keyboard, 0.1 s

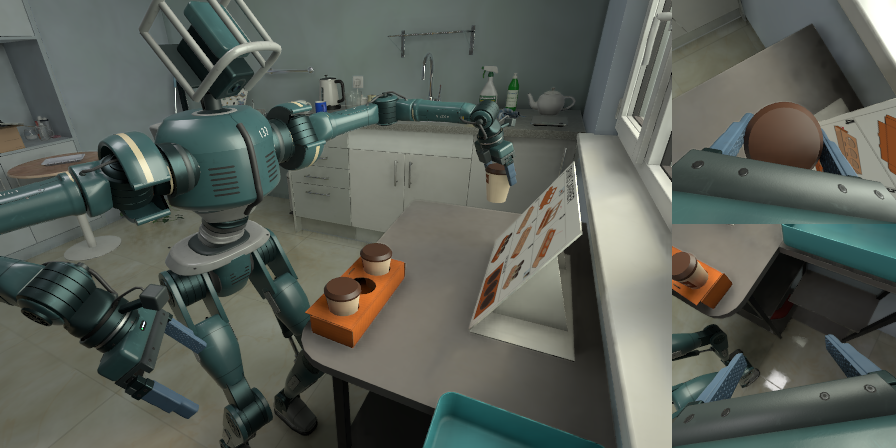R -235 424 393, 56 82 13, 22 0 -97, 110. L 477 383 1061, 40 91 14, 30 1 -95, 82. Base. Camera 589, -2 44 90, 100 5 0

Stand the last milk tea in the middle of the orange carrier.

L> a18 r1 s13 x4
